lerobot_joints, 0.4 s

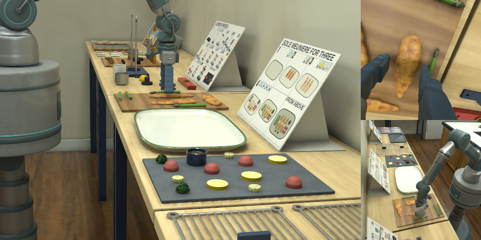R joints -14 47 100 8 32 12, 579 150 44, 1 7 -100, 9 99 7, 64. Torso joints 261. Base. Camera 33 -1804 430, 29 93 -25, 96 -29 3
{"j1.pos": -13.5, "j2.pos": 46.7, "j3.pos": 100.3, "j4.pos": 7.8, "j5.pos": 31.7, "j6.pos": 12.0, "grip.pos": 71, "t1.pos": 260.7, "forward.pos": 0.0, "left.pos": 0.0, "turn_left.pos": 0.0}

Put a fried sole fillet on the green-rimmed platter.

{"j1.pos": -13.2, "j2.pos": 47.7, "j3.pos": 100.3, "j4.pos": 8.0, "j5.pos": 30.8, "j6.pos": 11.0, "grip.pos": 71, "t1.pos": 260.7, "forward.pos": 0.0, "left.pos": 0.0, "turn_left.pos": 0.0}
